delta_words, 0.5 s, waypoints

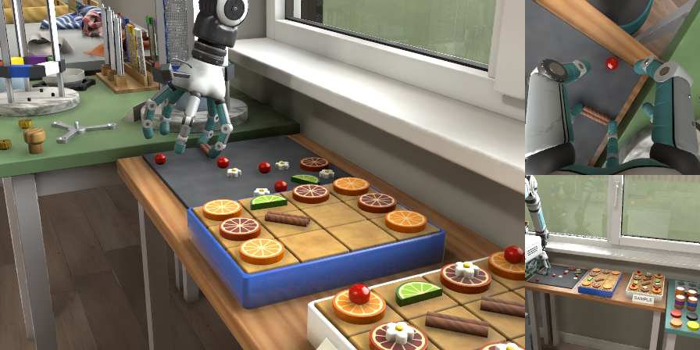R -149 359 1151, -32 94 -12, -5 11 99, 108, tips 0 -62 146, 59 -19 147, 36 50 147, -36 51 147, -59 -19 147. Base. Camera 400, 0 35 94, 100 1 0

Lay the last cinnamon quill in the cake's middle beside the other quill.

R right 4 down 2 away 1 tipaway 0 close 7t500502500i496501500m497497500r503495500l504501500 B500500500
